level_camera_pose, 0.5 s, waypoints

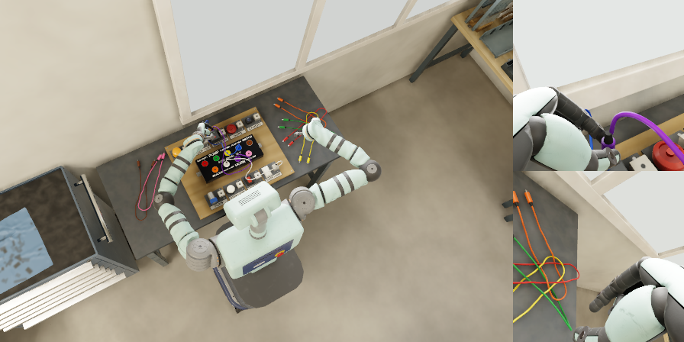R 403 1633 794, 25 97 -6, 20 0 98, 11, tips 13 23 104, 13 56 105, 5 37 63. L -94 1733 825, 58 77 26, 41 -1 -91, 1, tips 14 -29 104, 14 -48 105, 5 -38 53. Base. Camera 2694, 7 94 33, 100 -7 0
R601908448525597494520500598011t500500500i500500500m500500500 L476933456558577526541499409001t500500500i500500500m500500500 B500500500

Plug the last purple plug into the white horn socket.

R601908449525597494520500598011 L477933456558577526541499409001t503479491i503520491 B501375500
